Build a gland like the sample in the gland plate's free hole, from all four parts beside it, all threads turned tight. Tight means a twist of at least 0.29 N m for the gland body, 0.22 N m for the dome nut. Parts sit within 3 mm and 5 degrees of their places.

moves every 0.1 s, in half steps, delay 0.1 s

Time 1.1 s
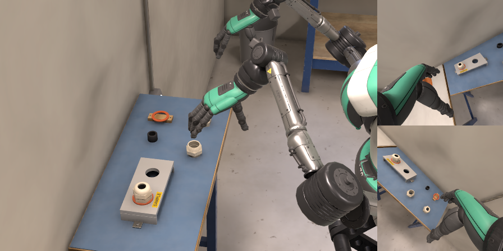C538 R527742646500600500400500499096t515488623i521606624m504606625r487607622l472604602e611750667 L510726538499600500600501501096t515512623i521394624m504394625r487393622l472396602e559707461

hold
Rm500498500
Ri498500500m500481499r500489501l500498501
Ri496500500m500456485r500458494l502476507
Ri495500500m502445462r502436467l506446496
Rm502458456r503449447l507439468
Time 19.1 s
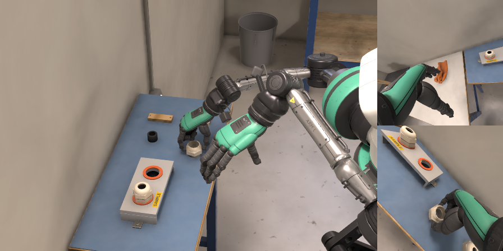C538 R493805616500600500400500493028t515517625i515576626m506543574r490540566l478539560e593766657 L515726504500600500596501529096t515512623i521394624m504394625r487393622l472396602e584707443

Rt500504499i500494499l500500499
Rt500511498i501489498m500500497r500500497l501500497
Rt501516497i502483497
R502498499i502485497m500500497r500500497
R499484498500494500500t501517497i502483496m500500497r500500497l501501497
R496464495500486500500m500500497
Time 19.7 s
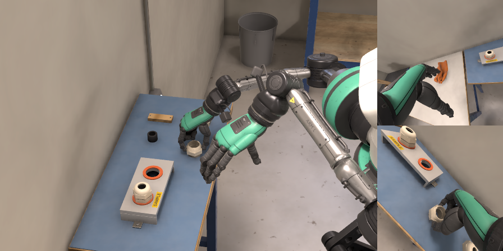C538 R493805616500600500400500493026t515518624i516574626m506544571r490540563l479539557e593766657 L515726504500600500596501529096t515512623i521394624m504394625r487393622l472396602e584707443

R485450484500476500500m500500497r500500497
R473452470500468500500i501484497m500500497r500500497l500500498
R462456457500464500500
R458464452500464500500m500500497r500501497l500500498
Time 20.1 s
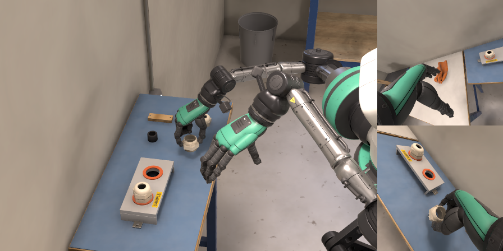C538 R489796612500600500403500475026t515517624i515574625m506544567r490540560l479540554e588762657 L516726504499600500596501529096t515512623i521394624m504394625r487393622l472396602e584707443

R454468449500462500500
R454472447500462500500
R452478448500462500500m500501498r500501499l500501499
R452482448498464501500
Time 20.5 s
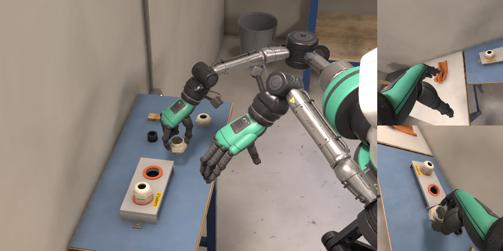C538 R480790601501600501413501451026t515518624i515574625m506544565r490541557l479540552e576746656 L515726504499600500596501529096t515512623i521394624m504394625r487393622l472396602e584707443

R452484448498464501500e434424457
R451486446498462501500r499501499l500501499e433446451
R454492447499462503500e434460447
R458496452499462503500e438476447
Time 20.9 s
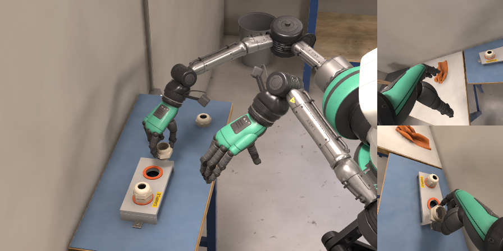C538 R470787591501600500429501430027t515518624i515574625m506545563r490542556l478541551e562730648 L515726504499600500596501529096t515512623i521394624m504394625r487393622l472396602e584707443

R467504466499464503500
R478510476500464500500
R489508489500474500500
R498502494
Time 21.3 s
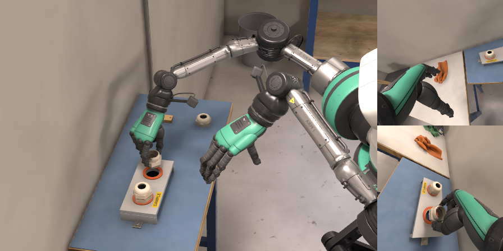C538 R464789583500600500450501413027t515518624i515574625m506545563r490542556l478542551e550728637 L515726504500600500596501529096t515512623i521394624m504394625r487393622l472396602e584707443

hold
hold
hold
R500502500
R500506500
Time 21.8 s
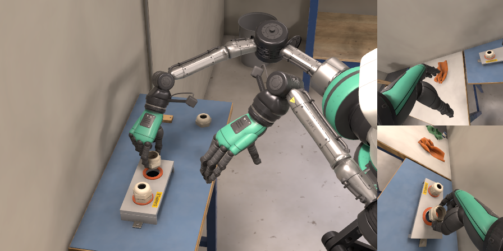C538 R464789583500600500451500413027t515518624i515574625m506545563r490542556l478542551e550728637 L515726504499600500596501529096t515512623i521394624m504394625r487393622l472396602e584707443

R500508500
R500510500
R499510498
R499510498
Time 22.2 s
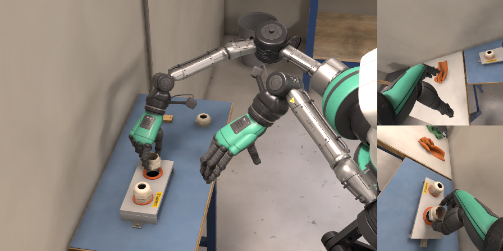C538 R464791583500600500451500413027t515518624i515574625m506545563r490542556l478542551e550728637 L515726504500600500596501529096t515512623i521394624m504394625r487393622l472396602e584707443

R499510498
R499510498
R499510498
R500510500
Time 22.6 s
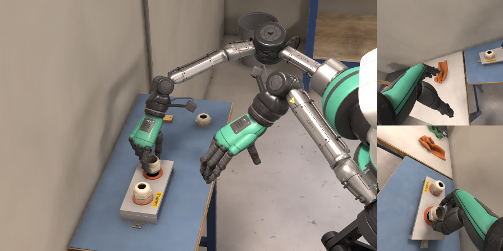C538 R464793583500600500451500413027t515518624i515574625m506545563r490542556l478542551e549729636 L515726504500600500596500529096t515512623i521394624m504394625r487393622l472396602e584707443

R500510500
R500510500
R500508500
R499508503
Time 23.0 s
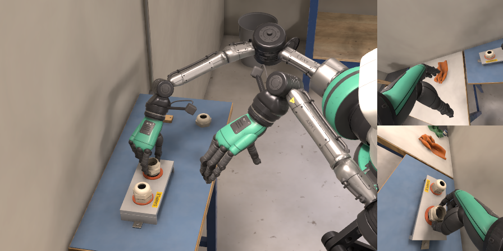C538 R463795583500600500451500413027t515518624i515574625m506545563r490542556l478542551e549730636 L515726504500600500596501529096t515512623i521394624m504394625r487393622l472396602e584707443

R497506503
R499508503
R499506503
Rt499517497r500501500
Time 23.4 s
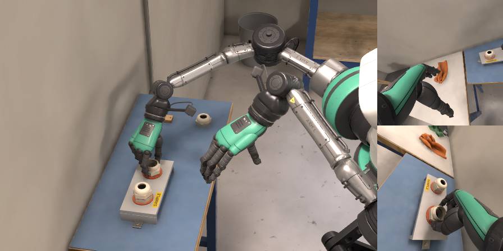C538 R463796583500600500451500413027t516517624i515574625m506545563r490542556l478542551e548730636 L516726504499600500596501529096t515512623i521394624m504394625r487393622l472396602e584707443

R498506501500500500500
hold
R498500501
hold
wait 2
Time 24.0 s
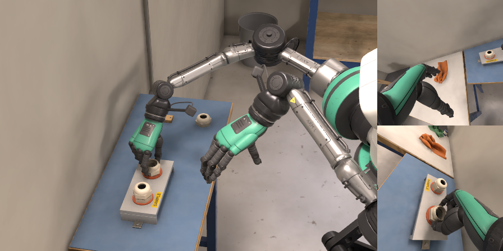C538 R463796583500600500451500413027t515517624i515573625m506545563r490543556l478542551e548730636 L516726504499600500596501529096t515512623i521394624m504394625r487393622l472396602e584707443

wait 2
R499502503500532500500
R498502501500558500500
R500502500500548500500
R500502500500520500500
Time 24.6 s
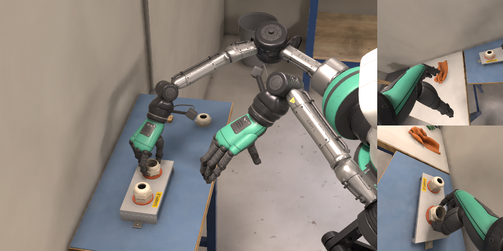C538 R463796583500600500432500427027t514517624i515573625m506545563r490543556l478542551e551727638 L516726504499600500596501529096t515512623i521394624m504394625r487393622l472396602e584707443

Rt501515497i502486497
Rt501513498i502488498
Rt502515498i502487498
Rt500508499i500493499
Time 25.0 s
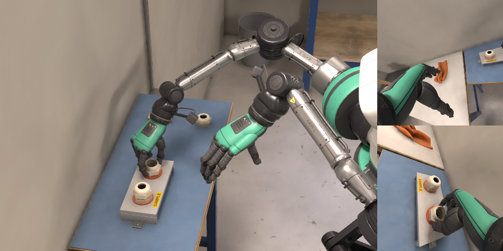C538 R463796583500600500429500430028t514516624i516574626m506545563r490543556l478542551e551726638 L516726504499600500596501529096t515512623i521394624m504394625r487393622l472396602e584707443

Rt500501500i499500500
Rt500499500i499501500
R500502500500502500500t500499500i500502500
Rt500498500i500502500
R500500500t500497500i500502500
R503502518t501492500i500508500m500499504r500498503l500499503
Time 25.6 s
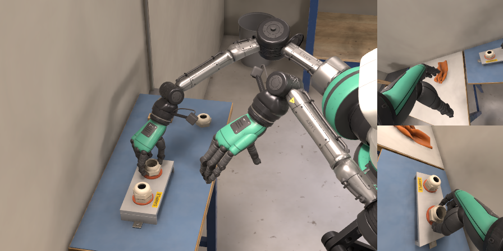C538 R463797583500600500428500430031t513514624i515576626m506545563r490543556l478542551e552726638 L515726504500600500596500529096t515512623i521394624m504394625r487393622l472396602e584707443

R505506552500498500500t501494500i500509500m500499507r500497504
R517508571m500498507r500498506l501498506
R533506567i500501500m500500506r500500504
R548504541i500495500m500500504r500500503l500500503
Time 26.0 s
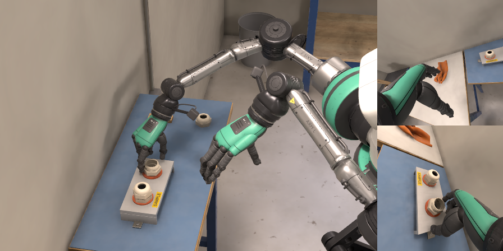C538 R465797593499600500429499430044t514508624i514592625m506543570r490540561l478540555e557730644 L515726503500600500596500529096t515512623i521394624m504394625r487393622l472396602e584707443

R562502510i502492500m500501503r500500502l500500502
R560500477i504491501r500500502l500500502
R548500447i504495501m500500501r500500502l501499502
R515500434r500500502
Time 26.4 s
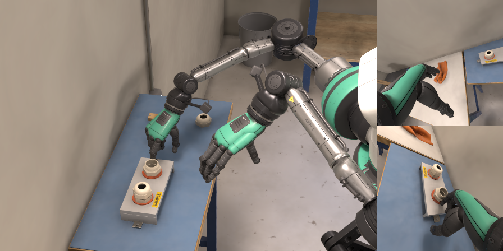C538 R475798596499600499428499431038t514508624i514579625m506544574r490540564l478540558e565734650 L516726505500600500596501529096t515512623i521394624m504394625r487393622l472396602e584707443

R480500437i502506500
R453500458i501509500
R438500490i499513500
R442500523i499512500
